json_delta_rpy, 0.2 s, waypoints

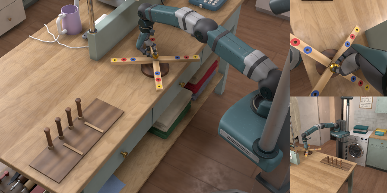R 709 11 98, -41 -44 -80, 54 59 -60, 3, tips 14 33 124, 16 59 126, 6 44 71. Camera -441 1053 1358, 53 -46 -71, -65 -76 1

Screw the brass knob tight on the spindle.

{"arm": {"position": {"x": 1.2, "y": -8.0, "z": -2.1}, "rotation": {"roll": 0.0, "pitch": 0.0, "yaw": -29.5}, "grip": 0.00, "thumb": {"thumb_x": 1.2, "thumb_y": 6.5, "thumb_z": -1.4}, "index": {"index_x": 1.0, "index_y": -8.3, "index_z": -2.3}, "middle": {"middle_x": 0.0, "middle_y": 0.0, "middle_z": -1.1}}}
